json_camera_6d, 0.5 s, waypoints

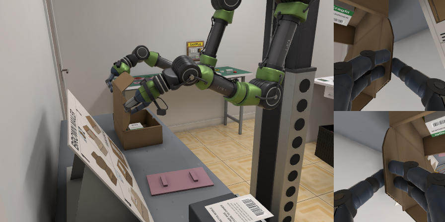R -233 -96 1163, -16 83 -54, 98 7 -17, 0, tips 0 -7 145, 12 7 146, -12 11 146. L -125 -7 885, -62 44 65, -63 22 -75, 0, tips 0 7 145, 12 -7 146, -12 -11 146. Base. Camera 1376, -4 -95 -32
{"right": {"position": [-0.233, -0.096, 1.163], "rotation": [0.101, 0.556, 0.825, 0.983, 0.074, -0.170], "gripper": 0.000, "thumb": [0.000, -0.007, 0.145], "index": [0.012, 0.007, 0.146], "middle": [-0.012, 0.011, 0.146]}, "left": {"position": [-0.125, -0.007, 0.885], "rotation": [0.475, 0.868, -0.143, -0.629, 0.221, -0.746], "gripper": 0.000, "thumb": [0.000, 0.007, 0.145], "index": [0.012, -0.007, 0.146], "middle": [-0.012, -0.011, 0.146]}, "base": [0.000, 0.000, 0.000]}

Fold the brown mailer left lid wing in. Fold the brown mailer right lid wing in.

{"right": {"position": [-0.199, -0.091, 1.152], "rotation": [0.385, 0.640, 0.665, 0.757, 0.193, -0.624], "gripper": 0.000, "thumb": [0.000, 0.007, 0.138], "index": [0.012, -0.001, 0.142], "middle": [-0.012, 0.000, 0.142]}, "left": {"position": [-0.107, -0.016, 0.916], "rotation": [0.577, 0.800, 0.166, -0.155, 0.307, -0.939], "gripper": 0.000, "thumb": [0.000, -0.008, 0.138], "index": [0.012, 0.003, 0.142], "middle": [-0.012, 0.001, 0.141]}, "base": [0.000, 0.000, 0.000]}
